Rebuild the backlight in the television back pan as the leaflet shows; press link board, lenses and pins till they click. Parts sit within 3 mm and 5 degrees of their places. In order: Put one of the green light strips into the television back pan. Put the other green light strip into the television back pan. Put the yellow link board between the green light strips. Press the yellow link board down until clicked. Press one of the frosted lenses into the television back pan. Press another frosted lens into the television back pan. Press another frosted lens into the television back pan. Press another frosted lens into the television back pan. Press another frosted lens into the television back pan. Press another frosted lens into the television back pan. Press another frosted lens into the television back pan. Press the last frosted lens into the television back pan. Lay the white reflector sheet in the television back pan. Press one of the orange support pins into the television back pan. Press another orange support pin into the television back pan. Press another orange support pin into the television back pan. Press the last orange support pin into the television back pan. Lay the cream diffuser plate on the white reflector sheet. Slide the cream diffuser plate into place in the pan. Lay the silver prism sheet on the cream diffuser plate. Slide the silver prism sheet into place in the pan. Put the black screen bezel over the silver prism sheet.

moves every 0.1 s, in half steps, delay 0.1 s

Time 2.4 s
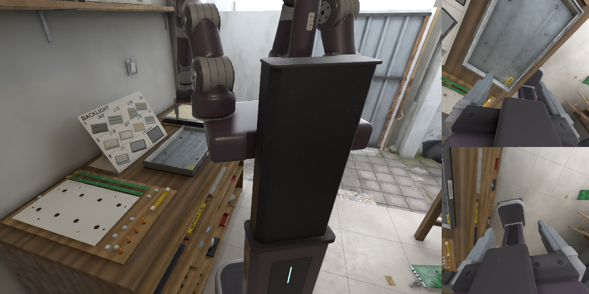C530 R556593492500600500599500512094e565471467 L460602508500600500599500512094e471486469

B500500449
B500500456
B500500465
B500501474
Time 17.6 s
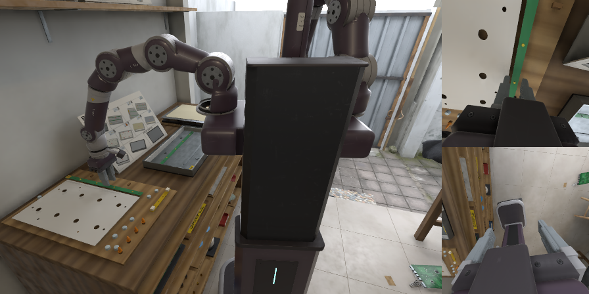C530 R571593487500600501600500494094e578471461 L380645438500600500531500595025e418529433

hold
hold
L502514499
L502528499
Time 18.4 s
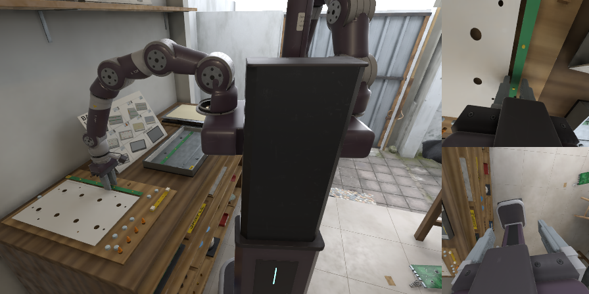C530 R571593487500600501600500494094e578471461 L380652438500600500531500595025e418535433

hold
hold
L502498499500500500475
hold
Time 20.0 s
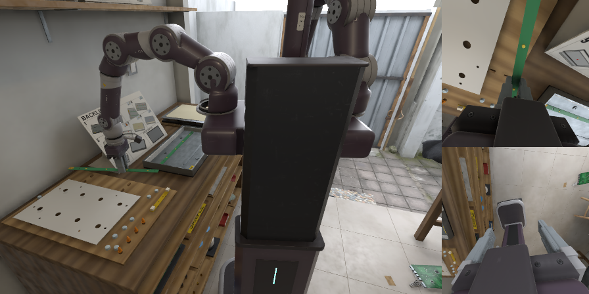C530 R571593487500600500600500494094e578471461 L393639452499600500503500600017e422519442

L570498569502460499500
L573498570502462499500
L574498572502462499500
L575498576500462500500
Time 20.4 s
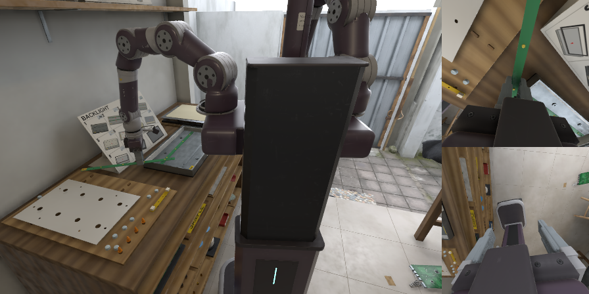C530 R571593487500600501600500494094e578471461 L406639465500600500479500598017e428516454

L575498576500460500500
L577498577502460499500
L579498576502462499500
L577498577502462499500
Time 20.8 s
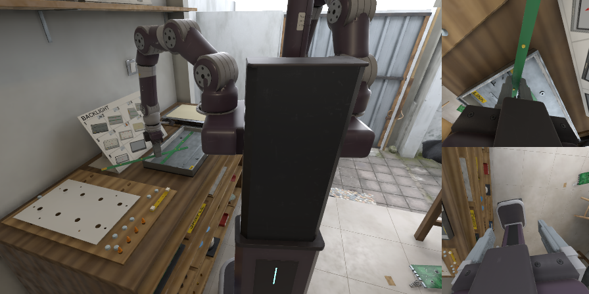C530 R571593487500600500600500494094e578471460 L423639483500600500449500586017e437515468

L578498579502462499500
L578498579502462499500
L578498579502460499500
L577498577502460499500
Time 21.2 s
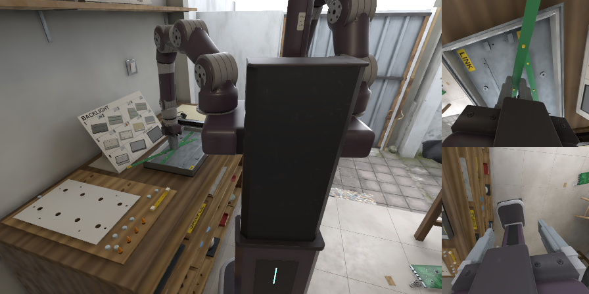C530 R571593487500600501600500494094e578471460 L439639499500600500427500569017e450515481

L576498578502462499500
L575498576502462499500
L572498574502462499500
L572498574502468499500
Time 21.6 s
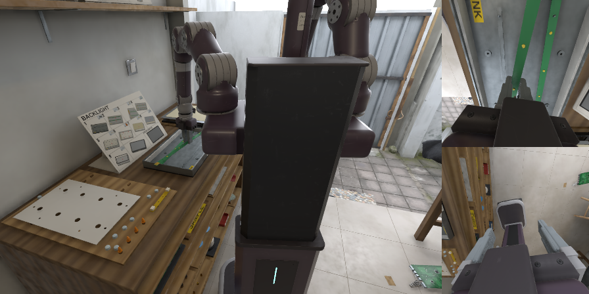C530 R571593487500600501600500494094e578471460 L453639513500600500412500548017e464517490

L568502569500476500500
L545516544500486500500
L519530519
L503524503
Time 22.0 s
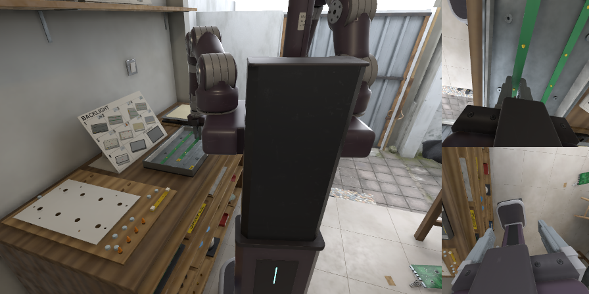C530 R571593488500600500600500494094e578471460 L466642527499600499405500531017e474521496

hold
L499498498
hold
L502498499
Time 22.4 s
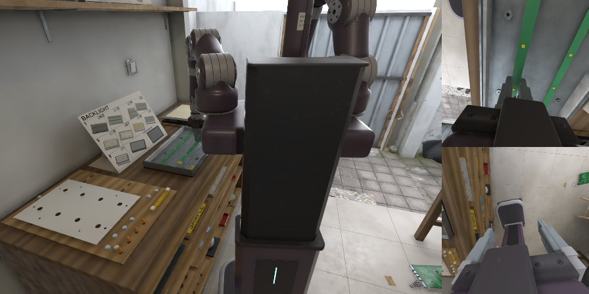C530 R571593487500600501600500494094e578471460 L466644527500600500405500531017e474524496

hold
hold
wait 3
L501498496
hold
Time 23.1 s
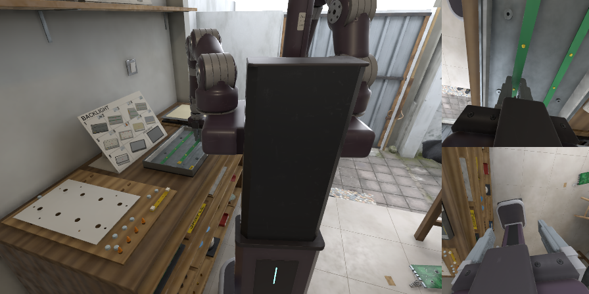C530 R571593487500600500600500494094e578471460 L466644527500600500405500531017e474525496

hold
hold
L504508499502500499500
L504520499
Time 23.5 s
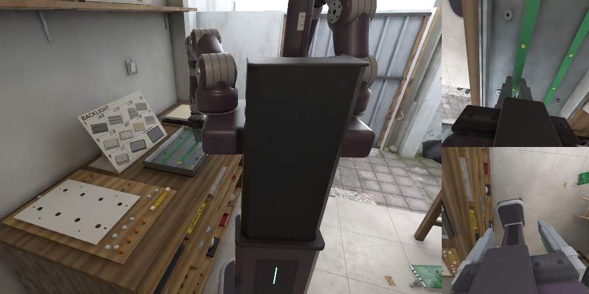C530 R571593487500600500600500494094e578471460 L466644527500600500405500531017e474525496

L504526499
L502522499
L502518499
L501514497
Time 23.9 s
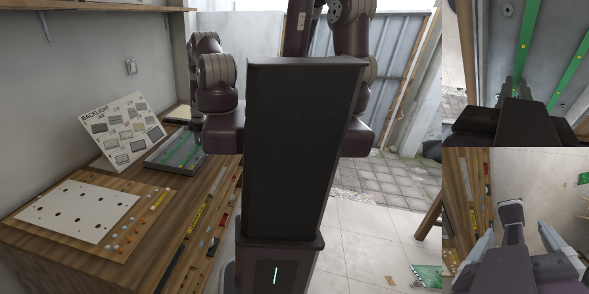C530 R571593487500600500600500494094e578471460 L467650527500600501405500531017e474529496

L501512497
L501512497
L501508497503500501500
hold
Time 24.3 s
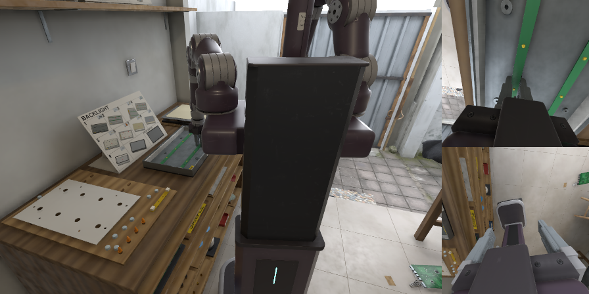C530 R571593487500600501600500494094e578471460 L467653527500600501405500532017e474532497

hold
L501500497500500500511
L501498497
hold
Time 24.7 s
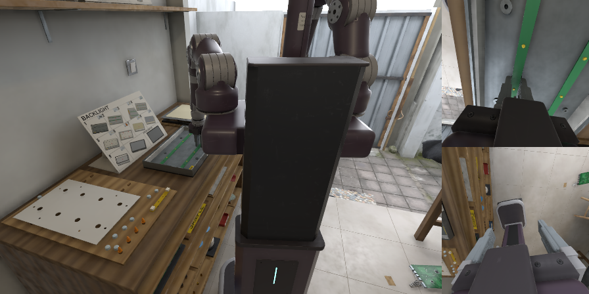C530 R571593487500600500600500494094e578471460 L467653527499600501405499532028e475532497

hold
L501492497
L500468494500502500500
L497444484500506500500
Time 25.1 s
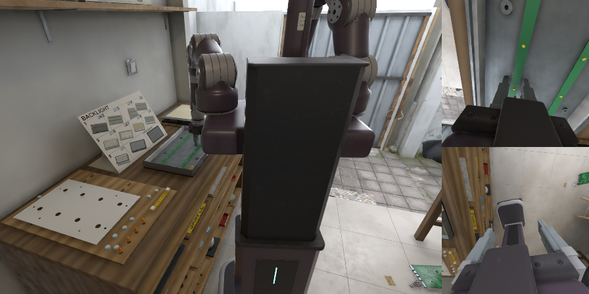C530 R571593487500600500600500494094e578471460 L467652527499600501405499532028e475532497

L489432455500516500500
L480438424500526500500
L475458403500534500500
L474480395497538499500
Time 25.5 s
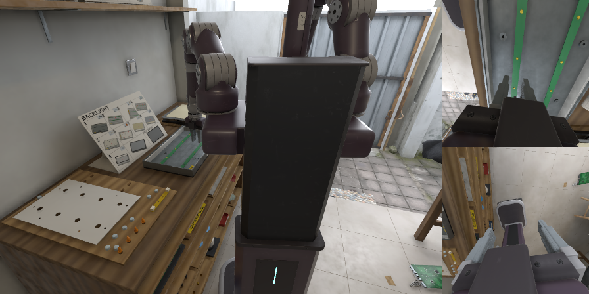C530 R571593487500600500600500494094e578471460 L463640516499600502410499544028e472518493

L473494391497540499500
Re501500502 L471498392498540501500e458488453
Re501500504 L471500392498540501500e467496429
Re499500504 L475500390500540500500e476500411
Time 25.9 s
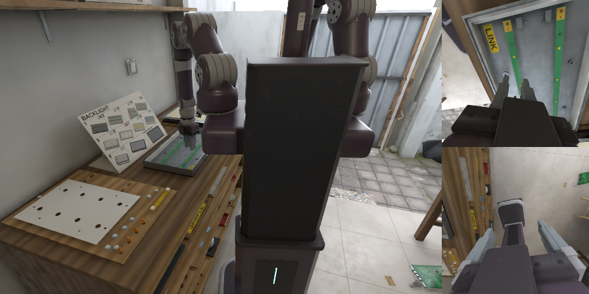C530 R571593487500600500600500494094e578471460 L458639497500600501424499565028e464512485

Re499500504 L477498390499540498500e482502400
Re499500504 L475498392499538498500e487502395
Re499500504 L472498393499538498500e492504391
Re499500504 L472498393499540498500e492504393
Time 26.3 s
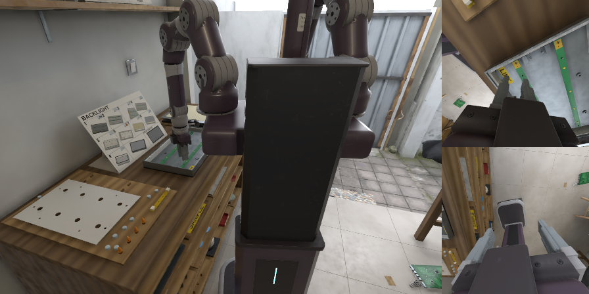C530 R571593487500600500600500494094e577470461 L452639475499600501445499583028e459512467

Re501502496 L472498395499540498500e490502398
Re502502495 L474498395499540498500e488502403
Re501500497 L473498393499540498500e488502405
L470498394502540499500e488502405
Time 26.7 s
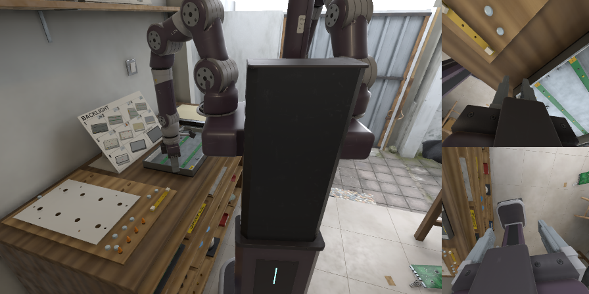C530 R571593487500600500600500494094e578471461 L446639453500600500471500596028e454512448

L470498396502540499500e493502405
L468496397499540498500e500502407
L468496397499540498500e501502406
L467498399500538500500e503504412
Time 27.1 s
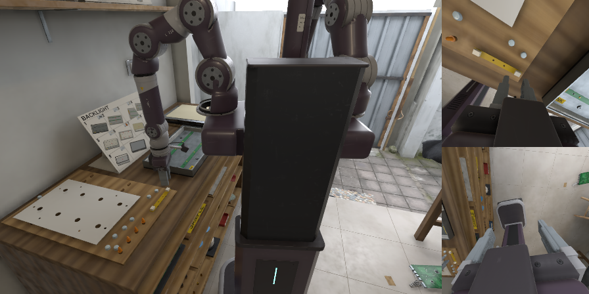C530 R571593487500600500600500494094e577470461 L440639428501600500503500600028e447512429

L469500405501536502500e502506419
L470506413501532502500e510512431
Re501502497 L476516436500524500500e515522452
Re502502499 L484522459500516500500e516530473
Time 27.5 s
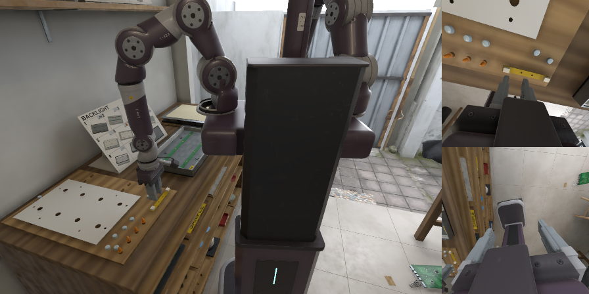C530 R571593487500600501600500494094e577470462 L435641409500600500527500596028e443513412

L493516481
hold
hold
hold
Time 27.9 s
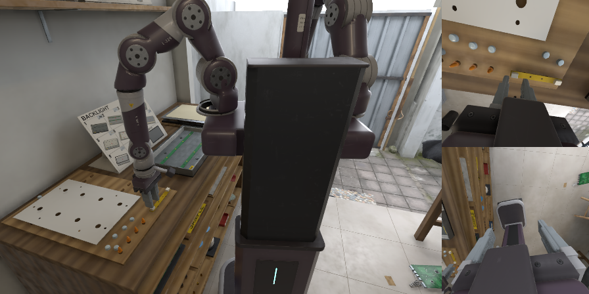C530 R571593487500600501600500494094e577470461 L433644405501600500531500595028e445518408

hold
hold
hold
L500498500
hold
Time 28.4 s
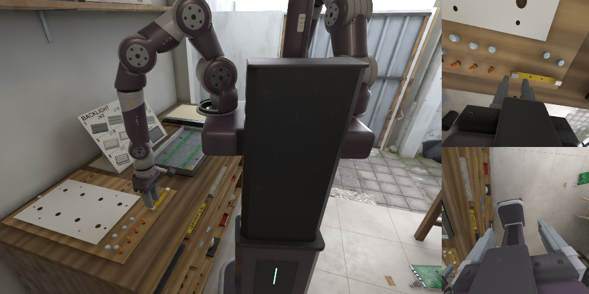C530 R571593487500600501600500494094e577470461 L433644405500600500531500595028e445518408

hold
L503500501
hold
L502500499
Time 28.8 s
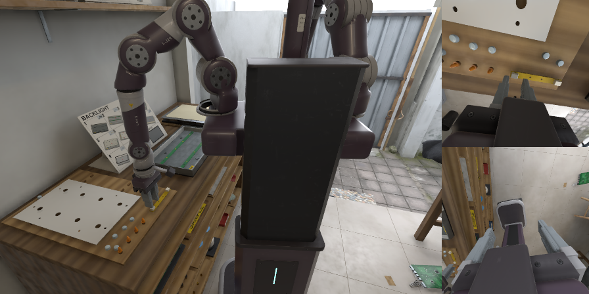C530 R571593487500600501600500494094e577470461 L433644405500600500531500595028e445518409

L501512497e487512494
L503528497501500502500e471524489
L503532497e471530489
L501528497e478526491
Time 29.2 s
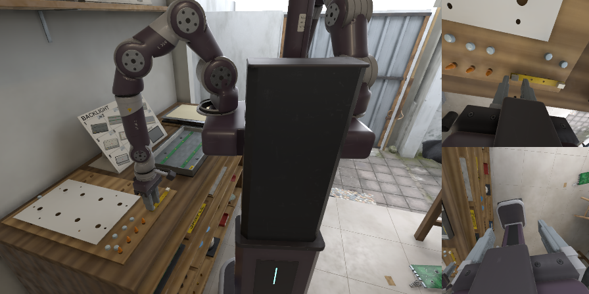C530 R571593487500600501600500494094e577470461 L433647405500600500531500595028e442520407

L502516499
hold
hold
hold
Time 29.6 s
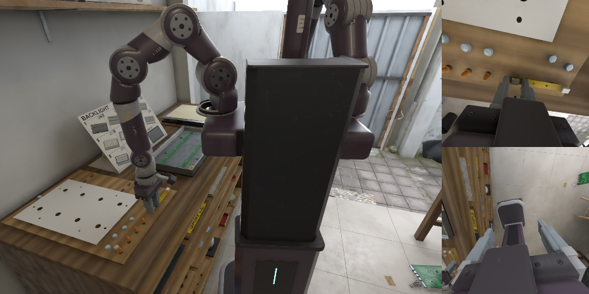C530 R571593487500600501600500494094e578470461 L433651405500600500531500595028e439524406

L500498500500502500472
hold
hold
hold
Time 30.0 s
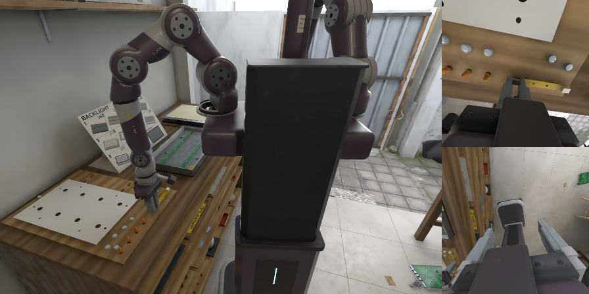C530 R571593487500600501600500494094e577470461 L433651405500600500532500595015e439524406

L502496499
Re501500502 L503474503500498500500e496476501
Re501502502 L505450507500494500500e491452505
Re499500498 L508440523500482500500e488442519
L513446542500472500500
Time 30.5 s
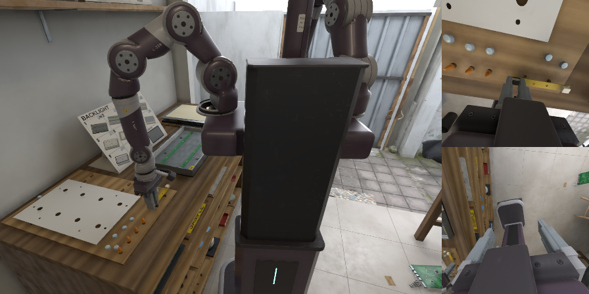C530 R571593487500600500600500494094e577470461 L433648405500600500531500595015e438519407

L514464552500466500500
L515482554500462500500
L515492556502462499500
L515494556502462499500
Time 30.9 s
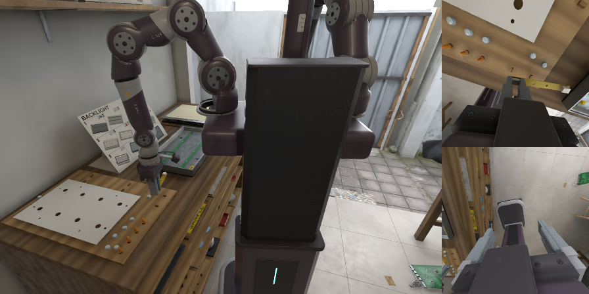C530 R571593487500600501600500494094e577470461 L435638414499600499511501599015e438511416

L516496554502462499500
L516496554502462499500
L516496554502462499500
L515494554502462499500
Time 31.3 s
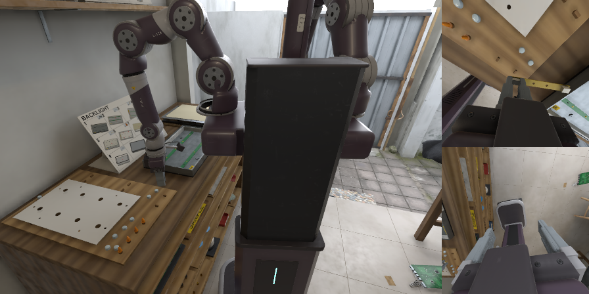C530 R571593487500600501600500494094e577470461 L438637426500600500484500599015e438510427

L515496554503462501500
L515496554503462501500
L515496554502464499500
L515494554502464499500
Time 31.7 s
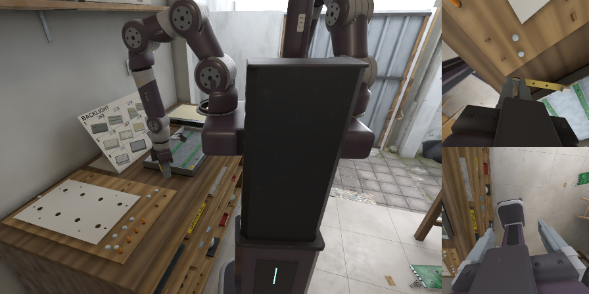C530 R571593487500600501600500494094e577470461 L441637439499600500455500589015e440510439

L516496554500462500500
L516496554500462500500
L515496554502462499500
L513494555502462499500
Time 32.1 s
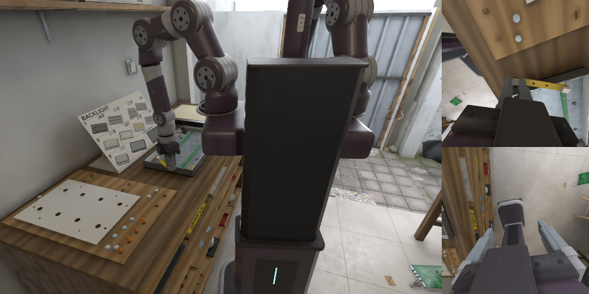C530 R571593487500600501600500494094e577470461 L443636449499600500436500576015e444509450

L513496555502462499500
L515496554503462501500
L516500552503464501500
L513504549500466500500
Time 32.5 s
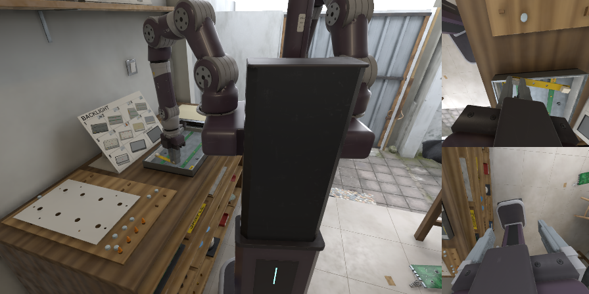C530 R571593487500600501600500494094e577470461 L446635463499600500416499554015e450508460

L510520541500470500500e506522540
L509534533502476499500e499534539
L507540519502486499500
L501536508
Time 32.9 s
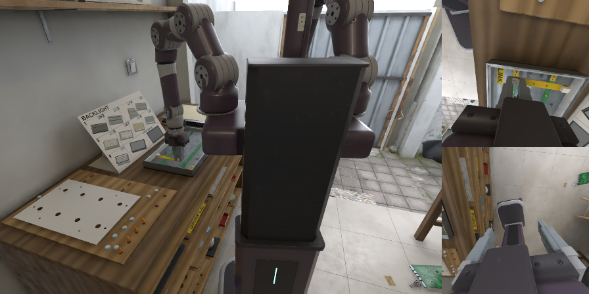C530 R571593487500600501600500494094e577470461 L448640472500600500406500534015e452512468

L502520499
L503506497501500502500
hold
hold
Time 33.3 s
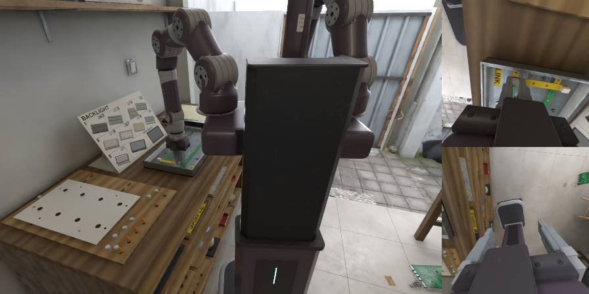C530 R571593487500600501600500494094e577470461 L448645473500600501405499532015e451518470

hold
hold
hold
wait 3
L501498496
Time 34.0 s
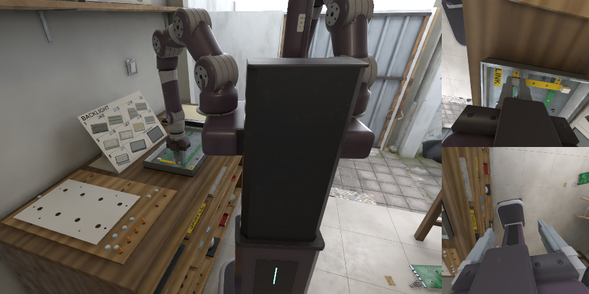C530 R571593487500600500600500494094e577470461 L449645473499600501405499532015e451518470

hold
hold
hold
L502508499
L501518497502500499500
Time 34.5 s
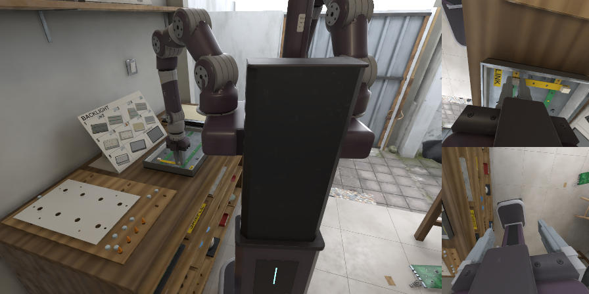C530 R571593487500600500600500494094e577470461 L448645473499600501405499532015e451518470

L499522498
L499518498
L499514498
L501510497
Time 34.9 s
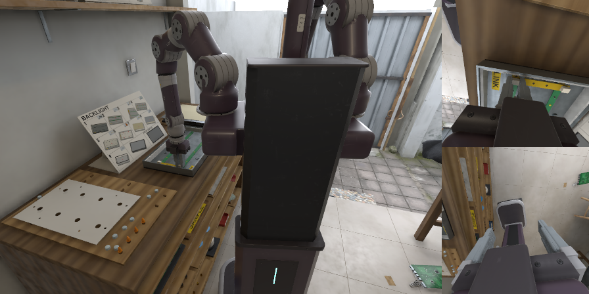C530 R571593487500600500600500494094e577470461 L448649473500600501405500532015e450522470

L501506497
hold
hold
hold
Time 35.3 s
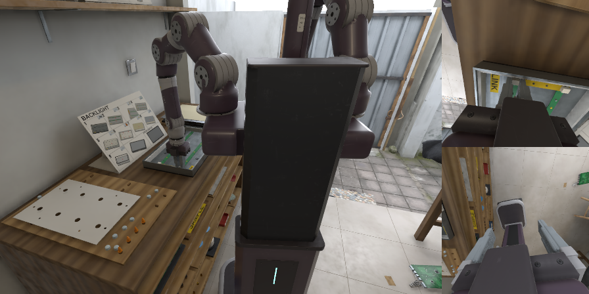C530 R571593488500600500600500494094e577470461 L448651473500600501405499532015e450524470

L503498497500498500510
L503498497500498500509
L502498499
hold
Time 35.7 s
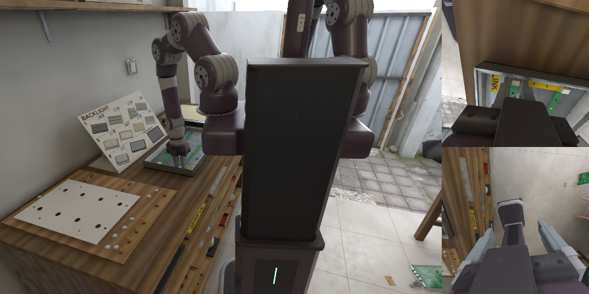C530 R571593487500600500600500494094e577470461 L448651472500600501405499531024e450524470

L498488501501500502503
L494472500
L480466505500500500512
L462478511
